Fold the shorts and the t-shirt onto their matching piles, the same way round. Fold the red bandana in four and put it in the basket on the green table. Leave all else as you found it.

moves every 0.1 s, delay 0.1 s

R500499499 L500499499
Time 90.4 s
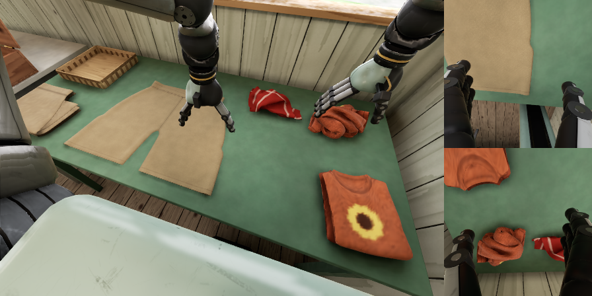C555 R589586338500600501405500530126t500425645i523574647m500574647r477574647e609500265 L491598339500600500595500470126t500576645i523426647m500426647r477426647e422503319 E518555

E510496
E536486
E568474
E594465
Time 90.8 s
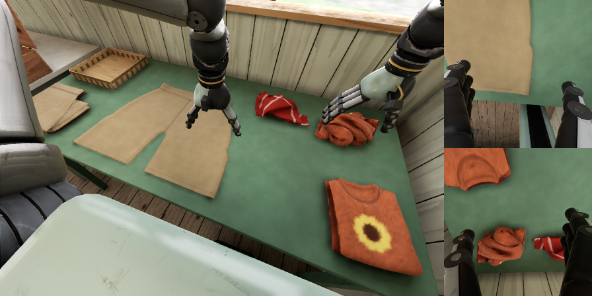C553 R597586330500600501407500538126t500425645i523574647m500574647r477574647e611500256 L499598339500600500593500463126t500576645i523426647m500426647r477426647e429504325 E522553

E601462
E588467
E556479
hold
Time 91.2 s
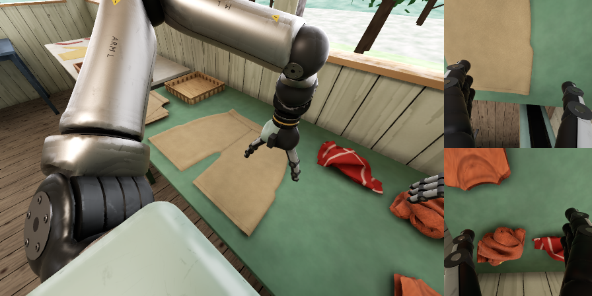C544 R629589283500600500430500571126t500425645i523574647m500574647r477574647e613504209 L542601329500600500571500429126t500576645i523426647m500426647r477426647e472507344 E545544

hold
hold
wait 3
R499499499
R499495499e500496502 L499495499e502496500
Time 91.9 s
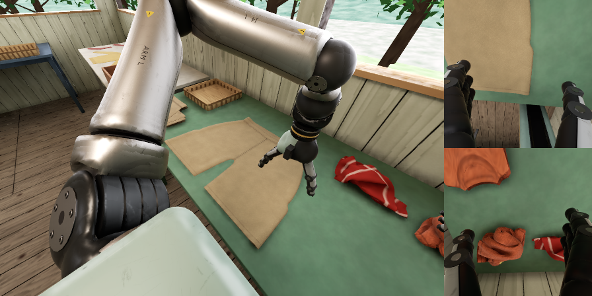C543 R632590275500600500434500575126t500425645i523574647m500574647r477574647e611504202 L549602327500600500566500425126t500576645i523426647m500426647r477426647e479507345 E549543

R499486499e500488502 L499486499e502488500
R499478499e500481503 L499478499e501481500
R499474499e499479503 L499474499e501478499
R499475499e499479503 L499475499e501478499
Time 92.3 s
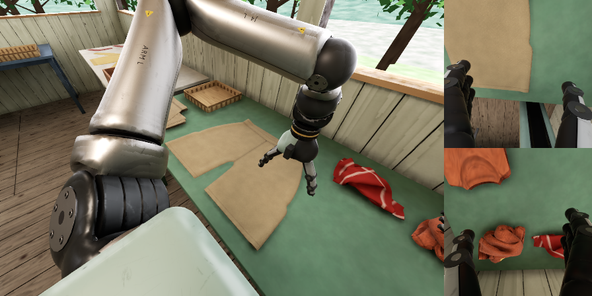C543 R632589275500600500434500575126t500425645i523574647m500574647r477574647e611504202 L548601326500600500566500425126t500576645i523426647m500426647r477426647e479507345 E549543

R499478499e500480503 L499478499e502480500
R499480499e500481503 L500480500e502480500
R499483499e501482503 L500483500e503482501
R499491499e502489503 L499491499e504489502
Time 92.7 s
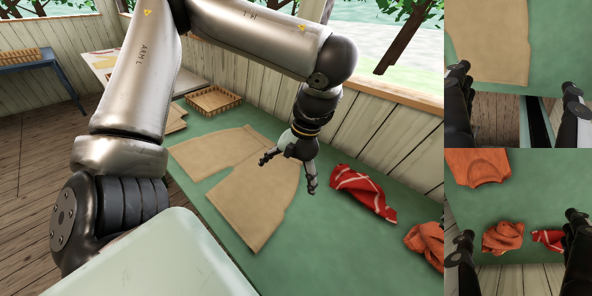C543 R632588275500600500434500575126t500425645i523574647m500574647r477574647e611504202 L549600327500600500566500425126t500576645i523426647m500426647r477426647e479507345 E549543

hold
hold
hold
hold
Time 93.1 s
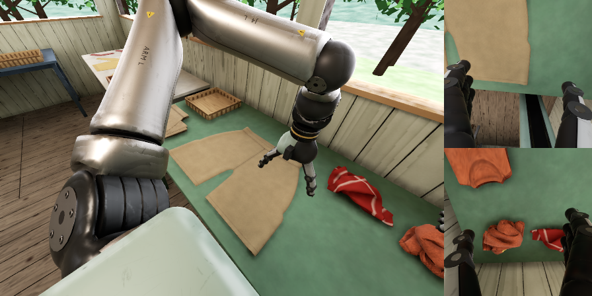C543 R632590275501600500434500575126t500425645i523574647m500574647r477574647e611504202 L549602327500600500566500425126t500576645i523426647m500426647r477426647e479508346 E549543

hold
R499499499 B501503501
B503509504
B506518507
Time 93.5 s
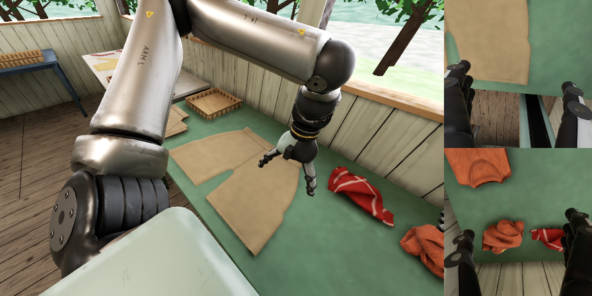C543 R632590275500600501434500575126t500425645i523574647m500574647r477574647e611504202 L548602327500600500566500425126t500576645i523426647m500426647r477426647e479508346 E549543

B510526509
B512533512
B514540515
B516547518
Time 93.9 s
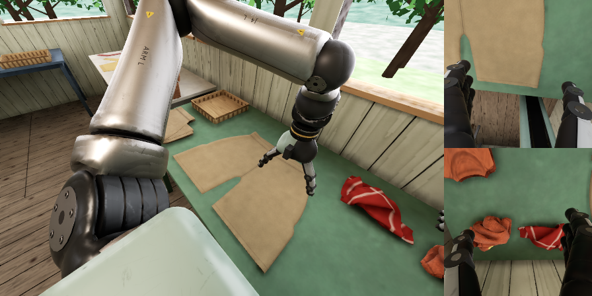C543 R632590275500600501434500575126t500425645i523574647m500574647r477574647e611504203 L548602327500600500566500425126t500576645i523426647m500426647r477426647e479508346 E549543

B518551519
B520557521
B521560522
B522565524
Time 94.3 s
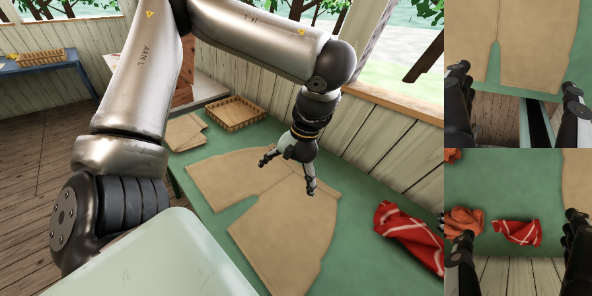C543 R632590275500600501434500575126t500425645i523574647m500574647r477574647e612504198 L548602327500600500566500425126t500576645i523426647m500426647r477426647e481508343 E549543

B521565524
B522566525
B522565525
B522565524
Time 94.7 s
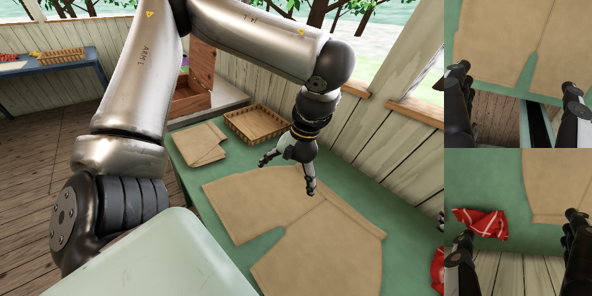C543 R632590275500600500434500575126t500425645i523574647m500574647r477574647e613504197 L548602326500600500566500425126t500576645i523426647m500426647r477426647e482507342 E549543

B521562523
B521561523
B520557521
B518553520
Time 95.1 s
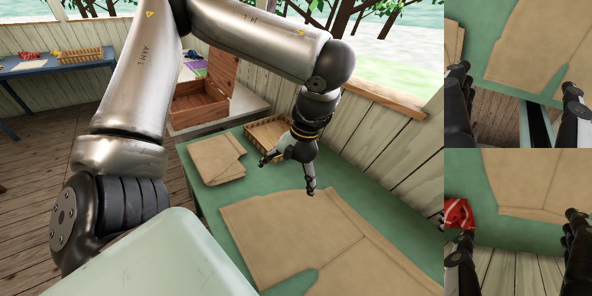C543 R632590275501600500434500575126t500425645i523574647m500574647r477574647e612504198 L548602326500600500566500425126t500576645i523426647m500426647r477426647e481507342 E549543

B516547518
B514540515
B512532512
B509525509
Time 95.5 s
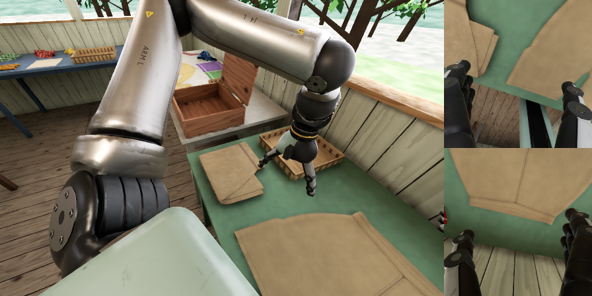C543 R632590274501600500434500575126t500425645i523574647m500574647r477574647e612504199 L549602326500600500566500425126t500576645i523426647m500426647r477426647e481507343 E549543

B506517507
B503510504
hold
hold
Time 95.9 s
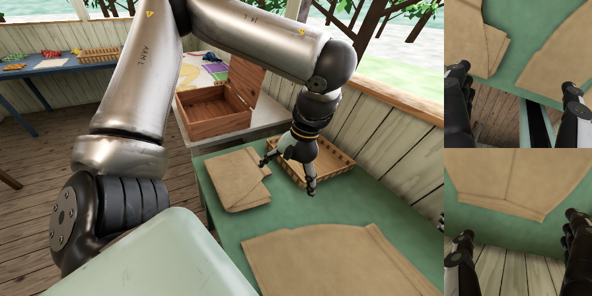C543 R632590274501600500434500575126t500425645i523574647m500574647r477574647e612504201 L549602326500600500566500425126t500576645i523426647m500426647r477426647e479507344 E549543

hold
hold
hold
hold
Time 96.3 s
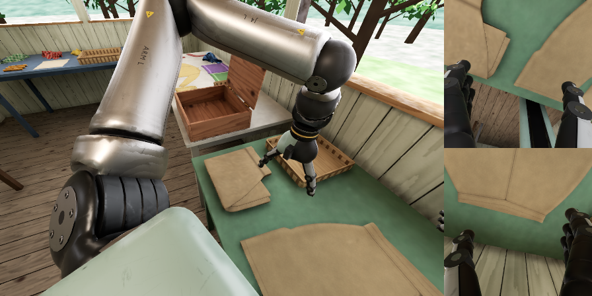C543 R632590275500600500434500575126t500425645i523574647m500574647r477574647e611504202 L548602327500600500566500425126t500576645i523426647m500426647r477426647e479507346 E549543

hold
hold
E499500
E485505
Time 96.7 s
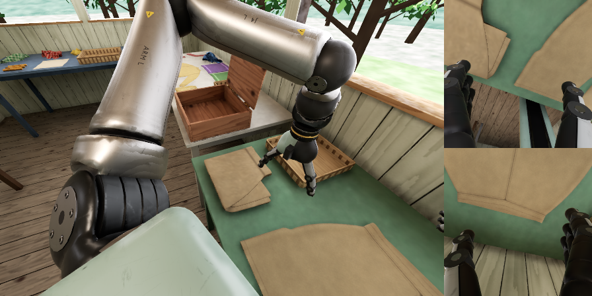C543 R632590275500600500434500575126t500425645i523574647m500574647r477574647e611504202 L548602326500600500566500425126t500576645i523426647m500426647r477426647e479507345 E549543

E457515
E423527
E393538
E376544
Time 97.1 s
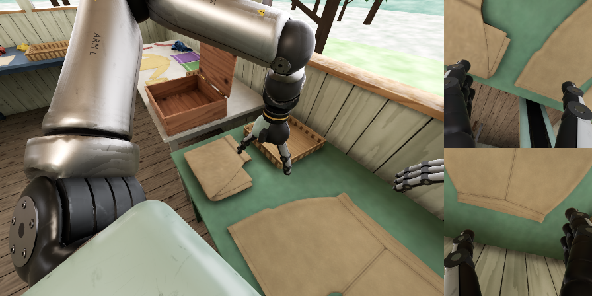C546 R623589294500600500424500565126t500425645i523574647m500574647r477574647e614503219 L533601333500600500577500436126t500576645i523426647m500426647r477426647e462506341 E540546

E373545
E387540
E415530
hold
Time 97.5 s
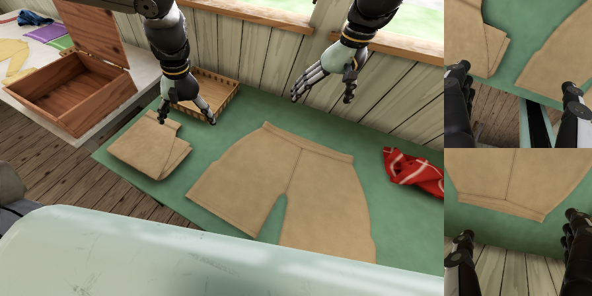C558 R567585352500600501401500512126t500425645i523574647m500574647r477574647e600499285 L471597335500600500599500488126t500576645i523426647m500426647r477426647e406502303 E507558

hold
hold
hold
hold
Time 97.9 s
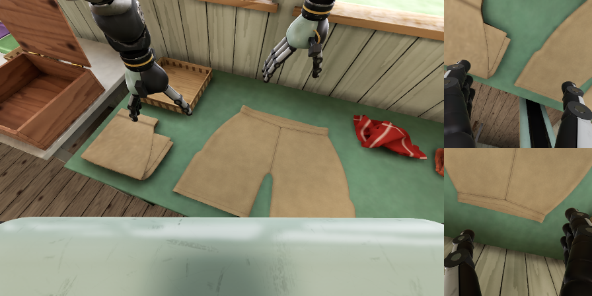C560 R552584360500600501400500500126t500425645i523574647m500574647r477574647e593498297 L458596331500600500600500500126t500576645i523426647m500426647r477426647e398501292 E500560

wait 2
R497503501t500502500i500498500m500498500r500498500 L501502495500501500500t500497500i500503500m500503500r500503500
R494506504500501500500t500506500i500494500m500494500r500494500 L503505490t500494500i500506500m500506500r500506500
R491511508500502500500t500509500i500491500m500491500r500491500 L504508486500502500500t500491500i500509500m500509500r500509500
R489514511500503500500t500510500i500490500m500490500r500490500 L505510483500504500500t500490500i500510500m500510500r500510500
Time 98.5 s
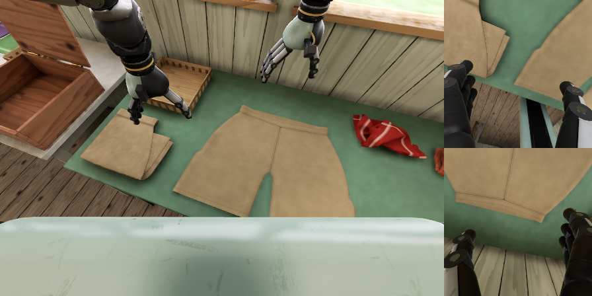C560 R551586361500600500400500501123t500428645i523569647m500569647r477569647e592499298 L459597329500600500600500499123t500572645i523431647m500431647r477431647e398502292 E500560

R488517512500503500500t500510500i500490500m500490500r500490500 L506513480500504500500t500490500i500510500m500510500r500510500
R487518513501504500500t500508500i500489500m500489500r500489500 L507514478500504500500t500492500i500511500m500511500r500511500
R487519512501504500500t500507499i500489499m500489499r500489499 L507515479500504500500t500493500i500511500m500511500r500511500
R487521511500503500500t500506499i500489499m500489499r500489499 L506516479500505500500t500494500i500511500m500511500r500511500
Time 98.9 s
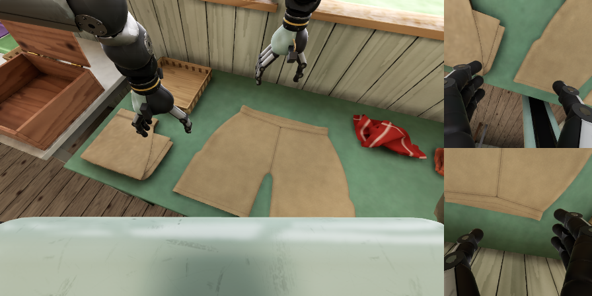C560 R545594367500600500400500507100t500439646i523557647m500557647r477557647e587504304 L462603321500600500600500493100t500561646i523443647m500443647r477443647e398504293 E500560

R488521511500503500500t500506500i500489500m500489500r500489500 L506516480500505500500t500494500i500511500m500511500r500511500
R489520511501504500500t500507499i500489500m500489500r500489500 L506516482500504500500t500493500i500511500m500511500r500511500
R490521510501504500500t500508499i500489500m500489500r500489500 L506516483500504500500t500492499i500511500m500511500r500511500e506505508
R491521509500503500500t500510500i500488500m500488500r500488500 L505516484500504500500t500491499i500512500m500512500r500512500e507505508
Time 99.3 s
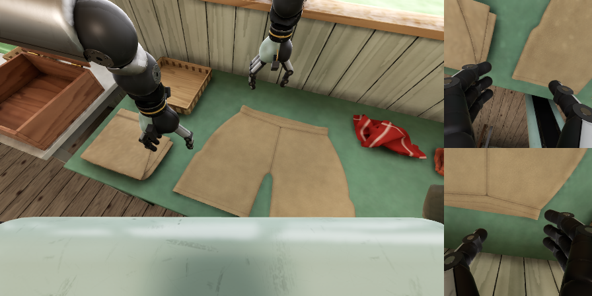C560 R540603373500600500401500512080t500446645i523544647m500544647r477544647e580510310 L465611313500600500599500486081t500555646i523456647m500456647r477456647e399506296 E500560

R491521509500503500500t500510500i500495500m500495500r500495500 L505517484500504500500t500490500i500505500m500505500r500505500e507507510
R491522509500504500500t500510500i500495500m500495500r500495500 L504518485500504500500t500490500i500505500m500505500r500505500e507509511
R492522508501504500500t500510500i500496500m500496500r500496500 L504518487500505500500t500490500i500504500m500504500r500504500e507510511
R494522507501503500500t500510500 L504518488500505500500t500490500e507510511
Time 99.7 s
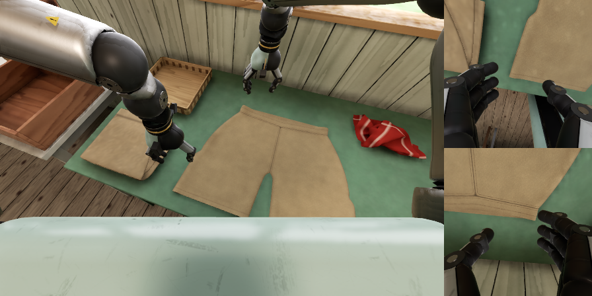C560 R536613377500600500402501518062t500456645i523536646m500536646r477536646e574517315 L467619306500600500598500480063t500545645i523464647m500464647r477464647e403509300 E500560

R494521506501503500500t500503500e491523509 L504518489500504500500t500498500e507510511
R495523506500504501500t500511498i500493499m500493499r500493499 L503518490500504500500t500489499i500507499m500507499r500507499
R496523506500504501500t500502500i500499500m500499500r500499500 L503518492500504500500t500498500i500500499m500500499r500500499
R496523505500503500500t500503500i500499500m500499500r500499500 L503519493500504499500i500500499m500500499r500500499
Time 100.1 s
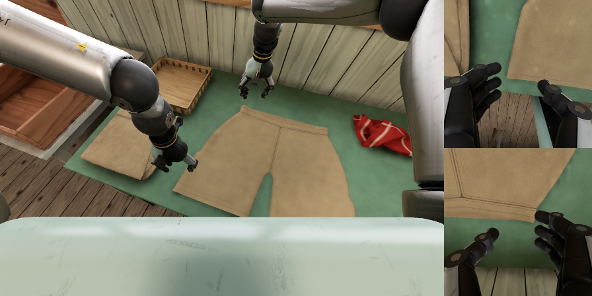C560 R533623380500600500403500523049t500464644i523531646m500531646r477531646e571526318 L468627302500600500596500473050t500537645i523469647m500469647r477469647e406513305 E500560

R496524504501503500500i500503501m500503501r500503501 L502519493500504499500t500499500i500497500m500497500r500497500
R497524504501504500500 L501520494500504500500t500499500
R497524503500504500500i500502500m500502500r500502500 L502521495501504500500
R498524503500503500500 L502520496501504500500
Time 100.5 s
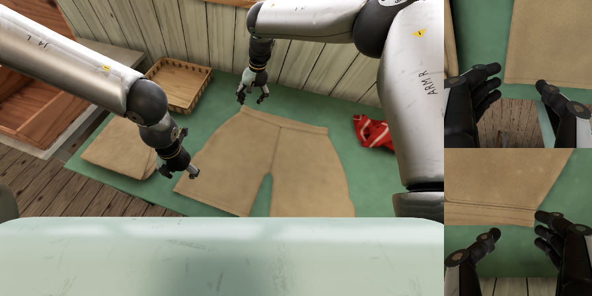C560 R532633383500600500404500527049t500465645i523532647m500532647r477532647e567534320 L469635300500600499595500468050t500535645i523468646m500468646r477468646e409520309 E500560

R499522502501503500500 L501518496500503500500
R499518501501503500500e493520502 L501516497500502500500
R500512500 L501511498500502500500
R501509499500501500500 L501507499
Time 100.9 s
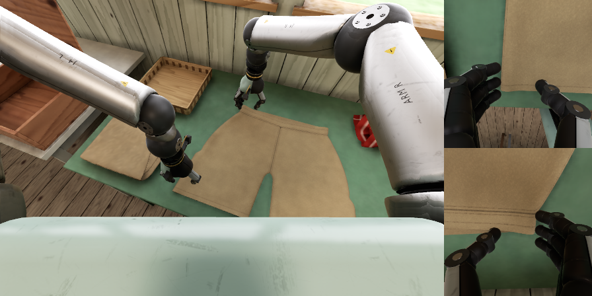C560 R531643384500600500405500532050t500465645i523533647m500533647r477533647e564542322 L469644299500600500593500463050t500535645i523467646m500467646r477467646e412527313 E500560

L500503499
hold
hold
hold
hold
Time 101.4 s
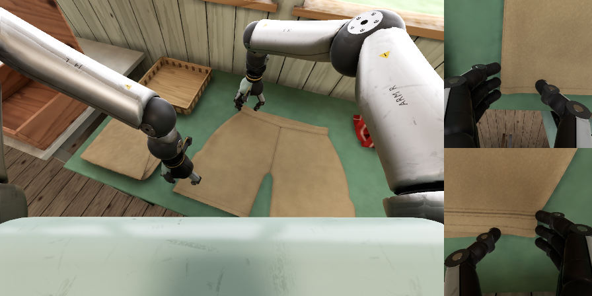C560 R531645384500600500405500533050t500465645i523533647m500533647r477533647e563544322 L469645299500600500593500463050t500535645i523467646m500467646r477467646e412528313 E500560

hold
R500499498 L501499499
R501498497 L501499498
hold
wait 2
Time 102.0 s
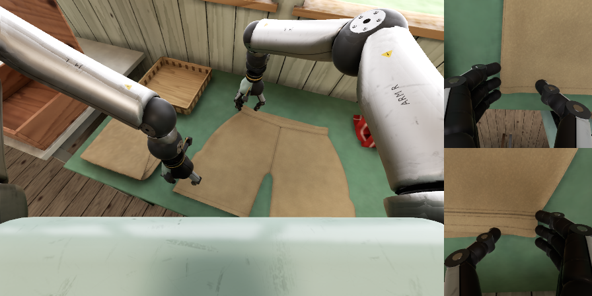C560 R531645384500600500405500533050t500465645i523533647m500533647r477533647e564544322 L469645298500600500593500463050t500535645i523467646m500467646r477467646e412528314 E500560

R500501498 L501500499
R500503497 L501502497e504500501
R501504496 L502504496
R501504496 L503504496
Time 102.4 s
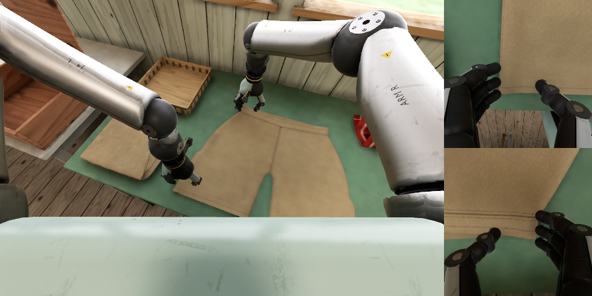C560 R531646384500600500405500533050t500465645i523533647m500533647r477533647e564544322 L470646298500600500593500463050t500535645i523467646m500467646r477467646e413528314 E500560

R501504497 L503504497500501500500
R500504497 L502504497e499510502
R501504497 L501504497e495513502
R500504497 L501504498e495513502
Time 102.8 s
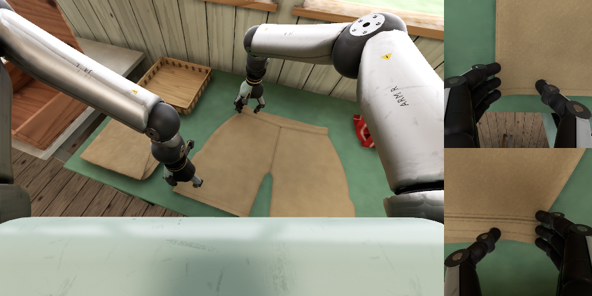C560 R531648383500600500405500533050t500465645i523533647m500533647r477533647e565545322 L471648297500600500593500462050t500535645i523467646m500467646r477467646e414531315 E500560

R500504498 L501504499e497511501
R500505498 L500505499
R501505499 L500504499
R500504499 L500504499
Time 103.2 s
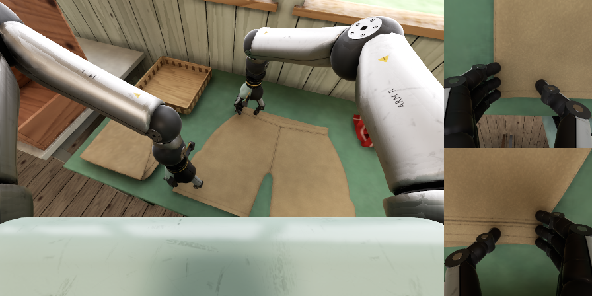C560 R531650382500600500405500533050t500465645i523533647m500533647r477533647e565547322 L471650297500600500593500462050t500535645i523467646m500467646r477467646e413535315 E500560

R500504498 L500505499
R501504498 L501505499
R501505498 L501505499
R501499498 L500497499
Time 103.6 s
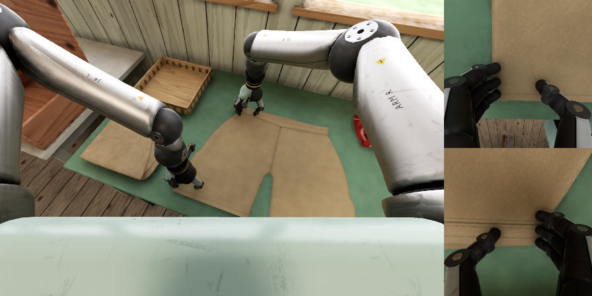C560 R531651383500600500405500533050t500465645i523533646m500533646r477533646e565548322 L471652297500600500593500462050t500535645i523467646m500467646r477467646e414537316 E500560

hold
hold
R500499499
hold
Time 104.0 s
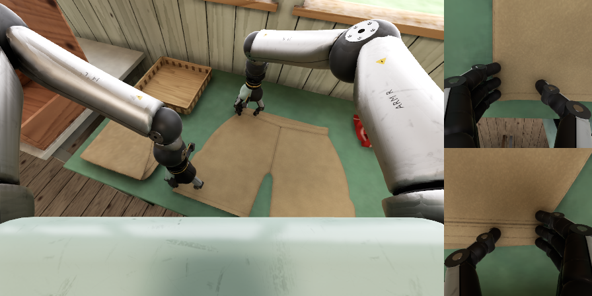C560 R531651383500600500405500533050t500465645i523533646m500533646r477533646e565548322 L471651297500600500592500462050t500535645i523467646m500467646r477467646e414537316 E500560

hold
R501500498 L500500499
R501501498 L500501499
Rr500500501 L501502499
R500502499m500500501 L501502499
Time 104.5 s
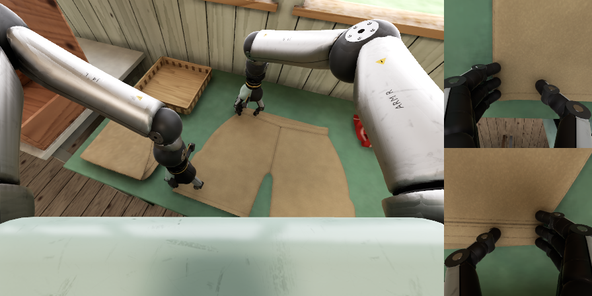C560 R531651383500600500405500533050t500465645i523533646m500533646r477533646e565548322 L471651297500600500592500462050t500535645i523467646m500467646r477467646e414537316 E500560

Rt500500501 L500502499
R501502498 L500502500
L500502500
hold
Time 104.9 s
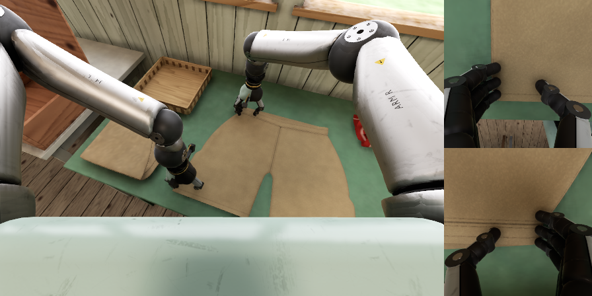C560 R531651383500600500405500533050t500465645i523533646m500533647r477533647e565548322 L471653297500600500593500462050t500535645i523467646m500467646r477467646e414538316 E500560

L500502499
hold
hold
Li500500501
Rt500500499m500501500r500501500 Lm500500501r500500501
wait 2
Rt500504500i500497500m500496500r500496500 L501502499t500496500i500503500m500503500r500503500
R502502498i500495500m500495500r500495500 Lt500495500i500505500m500505500r500505500
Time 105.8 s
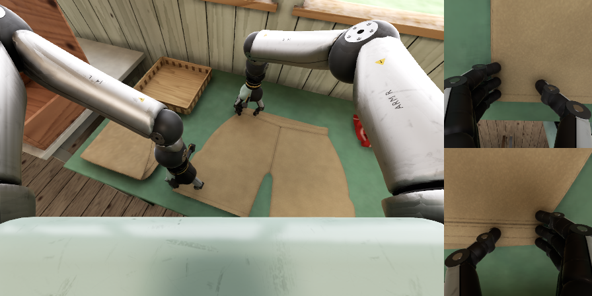C560 R531651383500600500405500533050t500465645i523533646m500533647r477533647e565548322 L471653297500600500593500462050t500535645i523467647m500467647r477467647e414538317 E500560

Rt500505500m500495500r500495500 L502501499
R503503498t500505500i500495500m500495500r500495500 L502502498t500495500i500505500m500505500r500505500
R503502497t500505500i500495500m500495500r500495500 L502502498t500495500i500505500m500505500r500505500
R503502497t500505500i500495500m500495500r500495500 L502501498t500495500i500505500m500505500r500505500
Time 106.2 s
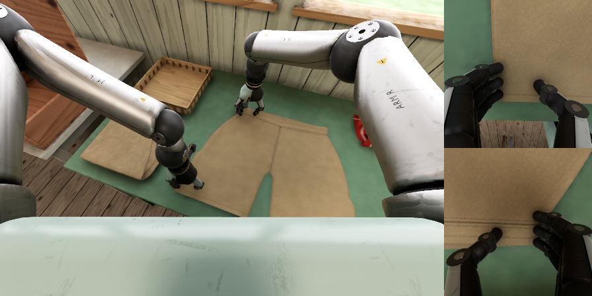C560 R532651383500600500405500533044t500468645i523529646m500529647r477529647e565548322 L471653297500600500592500462043t500532645i523471647m500471647r477471647e415538317 E500560

R503503498t500505500i500495500m500495500r500495500 L502502498t500495500i500505500m500505500r500505500
Rt500505500i500495500m500495500r500495500 L502502498t500495500i500505500m500505500r500505500
R503502498t500505500i500495500m500495500r500495500 L502502498t500495500i500505500m500505500r500505500
R503502498t500505500i500495500m500495500r500495500 L502502499t500494500i500505500m500505500r500505500
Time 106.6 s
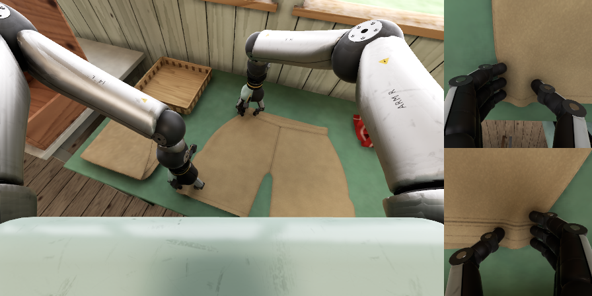C560 R532651383500600500405500533035t500472645i523524647m500525647r477524647e566548322 L472653297500600500593500462034t500528645i523476647m500476647r477476647e415538317 E500560

R503503498t500505500i500495500m500495500r500495500 L502501499i500505500m500505500r500505500
R503502498t500505500i500495500m500495500r500495500 L502502498t500494500i500505500m500505500r500505500
R503502498t500505500i500495500m500495500r500495500 Lt500494500i500505500m500505500r500505500
Rt500506500i500495500m500495500r500495500 L501502498t500494500i500505500m500505500r500505500
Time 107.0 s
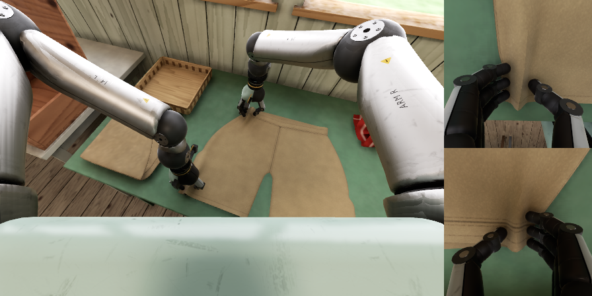C560 R533651382500600500405500533027t500475645i523519647m500520647r477519647e567548322 L473653296500600500593500462025t500524645i523481647m500481647r477482647e416538317 E500560

R502502498i500494500m500495500r500495500 L501502498t500494500i500505500m500505500r500505500
R502502498t500506500i500494500m500495500r500495500 L501502498t500494500i500506500m500505500r500505500
R503502498t500506500i500494500m500495500r500495500 L501502498t500494500i500506500m500505500r500505500
Rt500506500i500494500m500495500r500495500 L501502498t500494500i500506500m500505500r500505500
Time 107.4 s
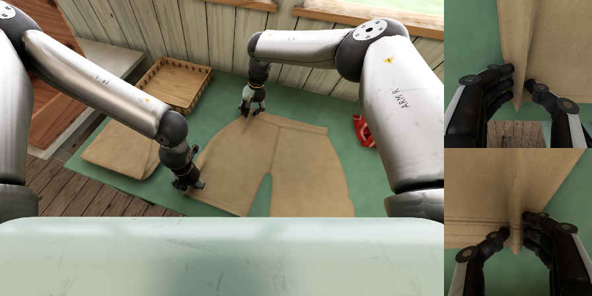C560 R534651382500600500405500533018t500479645i523514647m500515647r477514647e568547322 L474653296500600500593500462015t500519645i523486647m500487647r477487647e417539318 E500560

R502503498t500506499i500493499m500495500r500495500 L501502498t500494500i500506500m500506500r500505500
Rt500506499i500493499m500495500r500495500 Lt500493500i500506500m500506500r500505500
R500502499t500506499i500493499m500495500r500495500 Lt500499500i500506500m500506500r500505500
Ri500494500m500494500r500495500 Lt500500499i500507499m500507499r500506500
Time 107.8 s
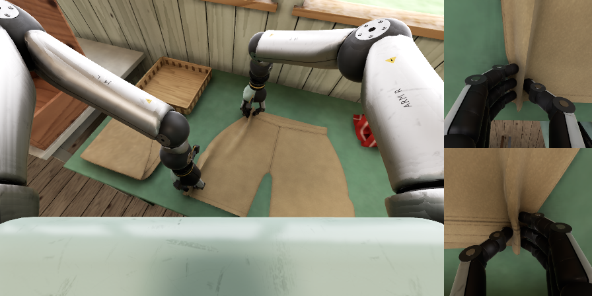C560 R535651382500600500405500533009t500483645i523509647m500510647r477509647e568547322 L474653296500600500593500462007t500515646i523492647m500491647r477492647e418539318 E500560

Rt500500499i500494500m500494500r500495500 Li500506499m500508499r500506500
Ri500494500m500493500r500494500 Lt500491497i500504498m500505498r500503499
Rt500506498i500496498m500496498r500497499 L500502498500500500500t500480492i500508496m500509495r500506496
Rt500518493i500492495m500491495r500493496 Lt500471485i500512493m500514492r500511493
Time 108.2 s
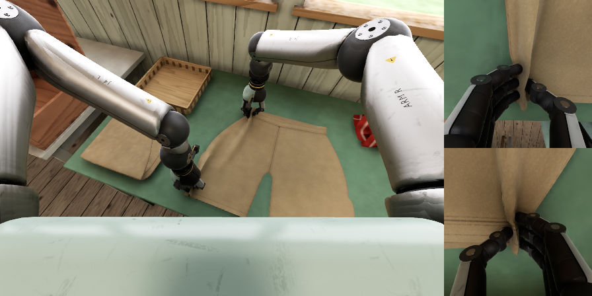C560 R534651382500600500405500533006t500483645i523504648m500506648r477504647e568547322 L474652296500600500593500462004t500516646i523497647m500495648r477498647e418539318 E500560

Rt500528486i500488492m500487492r500489493 Lt500470484i500513493m500516492r500511493
Rt500529484i500486492m500484492r500488493
Ri500488494 Lt500474485r500505497
Li500509495
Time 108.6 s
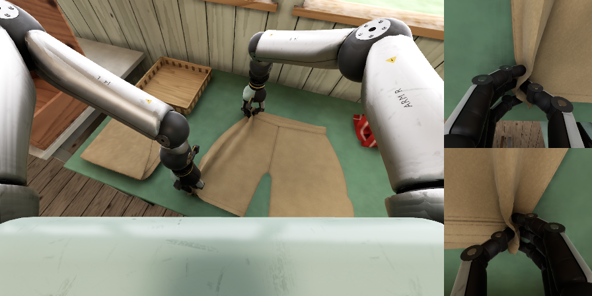C560 R535651381500600500405500533003t500487644i523500645m500507647r477500645e568547322 L474653296500600500593500462002t500511644i523501644m500491647r477505642e418539318 E500560

Rt500526486
hold
R501501499 L500500498
R502499499 L501497498
R502497500 L502492498
R502494500 L503486497500499500500t500475485
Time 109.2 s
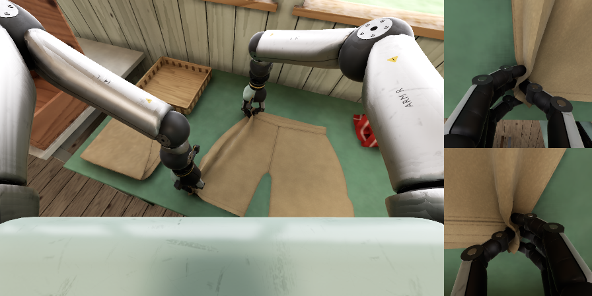C560 R535651381500600500406500533002t500488644i523499645m500508647r477498644e569547322 L475652296500600500593500462001t500510644i523502644m500490648r477507641e418538318 E500560

R503492499 L505483496m500520491
R503490499 L507480496500499501500
R503490499 L507479496
R503491499 L508479496
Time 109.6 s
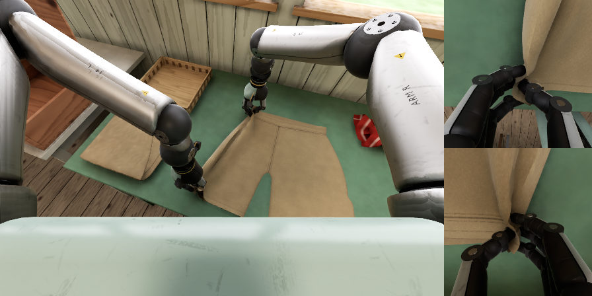C560 R535648381500600500405500533002t500488644i523499645m500508647r477498643e570545321 L477644295500600500593500464001t500509644i523502644m500490648r477508640e420533317 E500560

R503492499 L509478496
R502493499 L508479496500499500500
R502494499 L508479496
R502495499 L509479495
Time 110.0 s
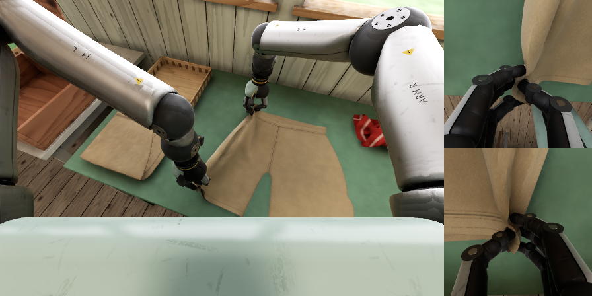C560 R536645381500600500406500533002t500488644i523498645m500508647r477497643e571543321 L481635293500600500594500465001t500508644i523502644m500490648r477508640e422526316 E500560

R502495500 L510479495e507482495
R502494500 L510479495
R502494500 L511480494
R502495499 L511480494
